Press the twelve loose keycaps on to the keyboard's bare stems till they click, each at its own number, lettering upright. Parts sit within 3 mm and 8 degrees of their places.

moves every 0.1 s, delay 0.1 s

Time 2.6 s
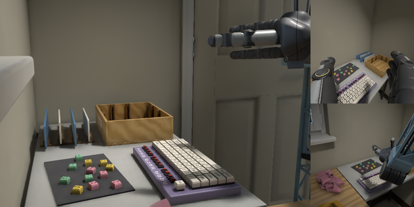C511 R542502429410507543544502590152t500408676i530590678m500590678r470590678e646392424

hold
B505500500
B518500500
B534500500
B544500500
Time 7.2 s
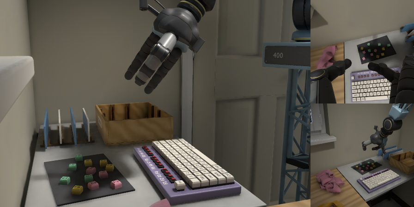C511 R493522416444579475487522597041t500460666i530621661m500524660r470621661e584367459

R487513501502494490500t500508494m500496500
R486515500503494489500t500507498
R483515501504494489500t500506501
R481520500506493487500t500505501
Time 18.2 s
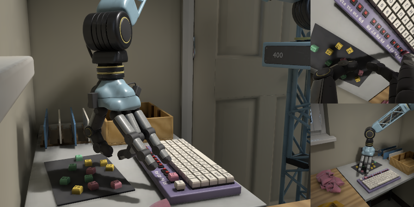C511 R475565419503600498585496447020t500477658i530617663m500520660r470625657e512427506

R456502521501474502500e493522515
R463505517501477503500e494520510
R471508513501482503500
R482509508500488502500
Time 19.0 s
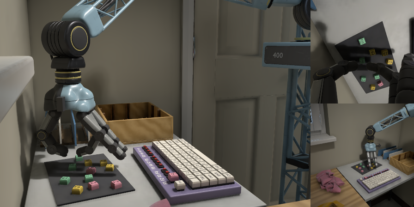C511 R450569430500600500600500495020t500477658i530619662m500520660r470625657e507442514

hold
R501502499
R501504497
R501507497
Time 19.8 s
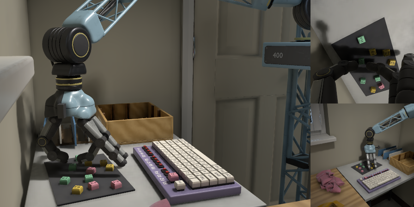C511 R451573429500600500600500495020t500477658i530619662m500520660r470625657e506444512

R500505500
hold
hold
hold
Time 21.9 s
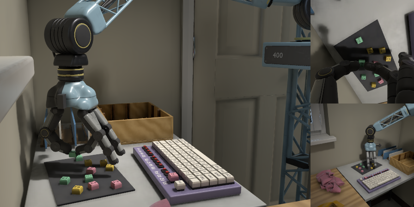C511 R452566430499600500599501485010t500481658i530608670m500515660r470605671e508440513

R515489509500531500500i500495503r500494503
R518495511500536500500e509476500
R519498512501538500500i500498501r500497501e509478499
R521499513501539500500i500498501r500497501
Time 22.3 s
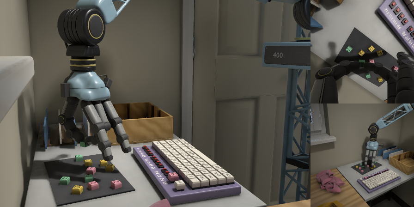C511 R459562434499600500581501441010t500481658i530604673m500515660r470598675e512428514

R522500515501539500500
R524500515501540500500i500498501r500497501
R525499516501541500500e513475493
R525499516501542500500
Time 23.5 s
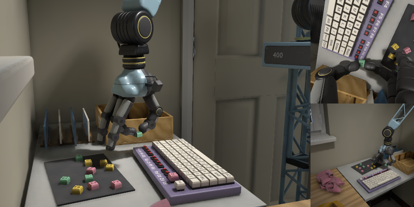C511 R490562455504600503417505444010t500481658i530600674m500515660r470594676e529397502

R509502506501521499500
R507502504501513499500
R504502502500506500500
R501501501500502500500
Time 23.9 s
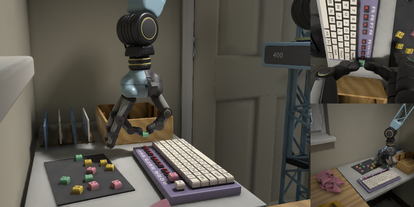C511 R493563457506600502405506469010t500481658i530599675m500515660r470594676e532395499

hold
hold
hold
R499504499
R499508498
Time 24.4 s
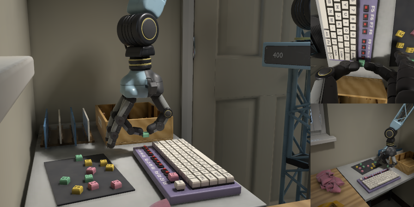C511 R493563457506600502405506470010t500481658i530599675m500515660r470594676e532395498

R499511499
R499512500
R500510500
R500507500
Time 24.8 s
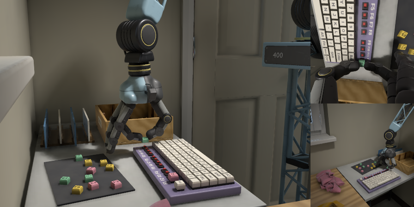C511 R493567457506600502405506470010t500481658i530599675m500515660r470594676e529398497

R501505500
R500503500
R500502500
hold
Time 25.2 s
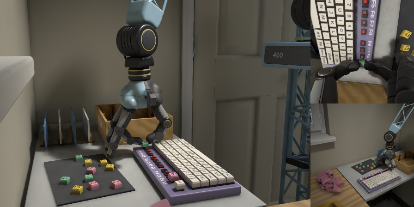C511 R493569457506600502405506470010t500481658i530599675m500515660r470594676e528399496

hold
Rt500503499m500495498
Rt500499500m500499500
Rm500501500
hold
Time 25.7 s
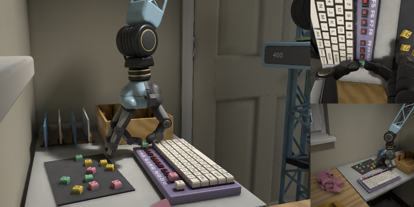C511 R493570457506600502405506470010t500481658i530599675m500515660r470594676e528400496

Rt500498500m500502500
Rm500502500
Rt500495500m500504500
Rt500494501
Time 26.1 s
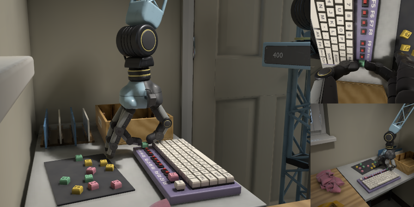C511 R493570457506600502405506470012t500480658i530599675m500516660r470594676e528400496

hold
Rt500495501
R500499500
R500496500e501498505
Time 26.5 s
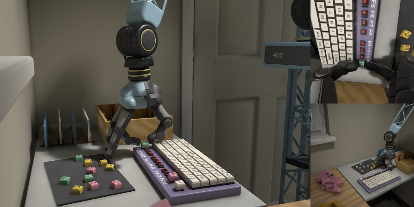C511 R493569457506600502405506470019t500477657i530599675m500519660r470594676e528399496

R499492498500503500500t500498501
R498489496499508501500t500502500i500512493m500501500r500514493
R495490493499516501500t500504500i500519488r500520489
R493493489500524502500i500520487r500522487
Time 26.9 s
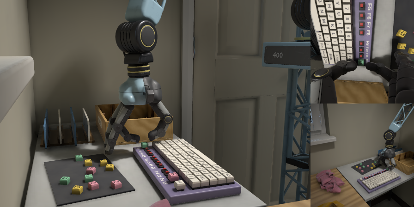C511 R492567456505600501403506475022t500474658i530600674m500519660r470596675e529398497

R489497484500531502500i500515489r500517488
R487499479500536503500i500508493r500512491
R485500477501539503500i500505495r500508494
R484500476501540503500e506503463
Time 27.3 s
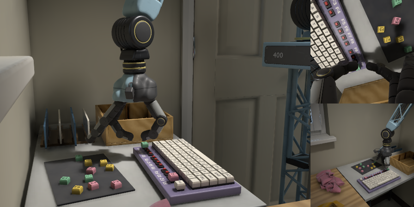C511 R488565449503600499402503520019t500478658i530621661m500520661r470620661e532396487

R484500475501540503500i500503497e506505463
R483499475502540503500r500502498e508506459
R484499474502539502500e509508457
R485501476502539502500e509511458
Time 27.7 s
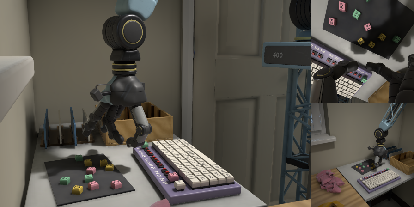C511 R481565439499600501432498573019t500478658i530624657m500520661r470623659e534398471

R487504480503536502500e508513462
R490507483503531501500
R493508488502523501500
R495507493501514501500
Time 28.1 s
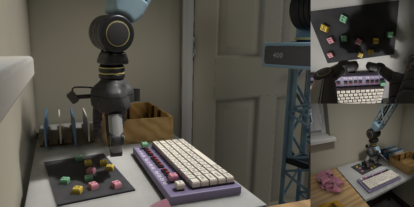C511 R475566430499600506480494598019t500478658i530624657m500520661r470623659e537404455

R497504497500507501500
R499502499500503500500
hold
R500500500
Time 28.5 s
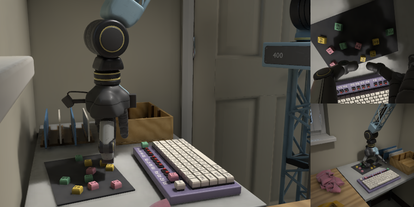C511 R474568428500600507494493600019t500478658i530624657m500520661r470623659e537407450

hold
R500501501500501501500
R499503502500504500500
R499505502500506500500
R498509503500507500500
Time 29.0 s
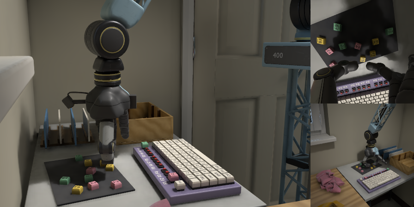C511 R474569428500600507497493600019t500478658i530624657m500520661r470623659e537408450

R499511502500505500500
R500512501
R501510501
R501506500
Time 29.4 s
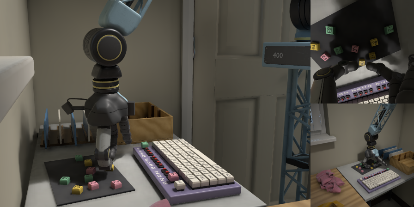C511 R473574429500600507504493600019t500478658i530624657m500520661r470623659e535411449

R500503500
hold
hold
hold
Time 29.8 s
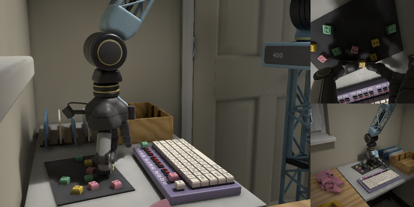C511 R473575429500600507504493600019t500478658i530624657m500520661r470623659e535412448

Rt500504500m500496500r500502498
Rt500505500m500494500
hold
Rt500504500m500494500
Rt500501500m500498500
Rt500501498i500499501m500496497r500502498
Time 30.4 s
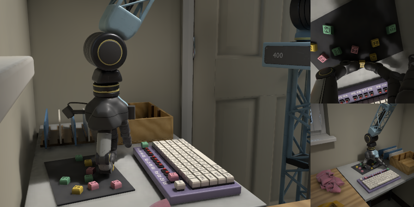C511 R473575429500600507504493600010t500482659i530624657m500515661r470622659e535412448

Rt500503497i500495504m500493495r500498501
Rt500504496i500493506m500491494r500494505
R500498500i500492506m500492496r500492506
R500494500t500506497i500492506m500491496r500494505
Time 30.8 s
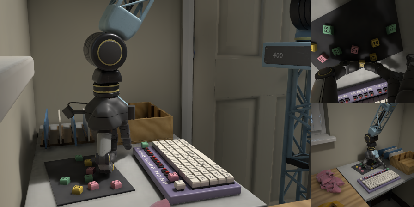C511 R473575429500600507504493600010t500481658i530621660m500514660r470617663e535412448

R500489500i500492506r500495503
R500484500i500492505r500498501
R500484500i500492505r500498501
R500487500i500492505r500494503
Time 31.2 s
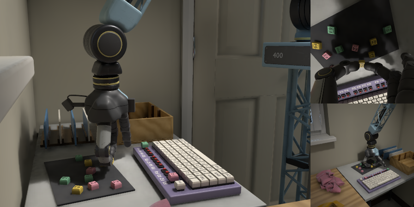C511 R473570429500600507504493600010t500481658i530610668m500514660r470609669e537409449

R500492500i500492505r500493504
Ri500492504
Ri500492504r500494503
Ri500493504
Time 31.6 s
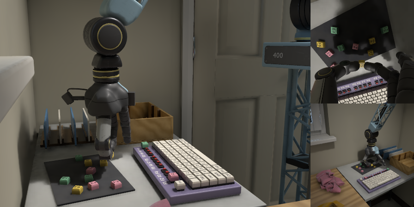C511 R473567429500600507504493600010t500481658i530601673m500514660r470602673e538407450

hold
Ri500506497r500506497
Ri500506497r500506497
Ri500506497r500506497
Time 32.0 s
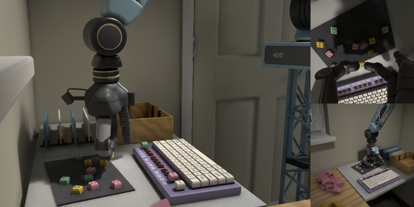C511 R473567429500600507504493600010t500481658i530599674m500514660r470602673e538407450

Ri500506497r500506496
Ri500506497r500506496
Ri500506496r500506496
Ri500506496r500506496
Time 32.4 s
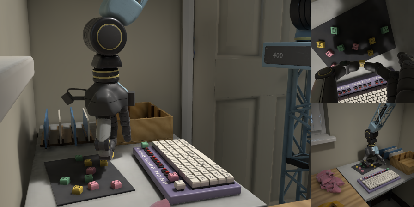C511 R473567429500600507504493600010t500481658i530606671m500514660r470609669e538407450

Ri500506496r500506496
hold
hold
R500497500i500514488r500512490
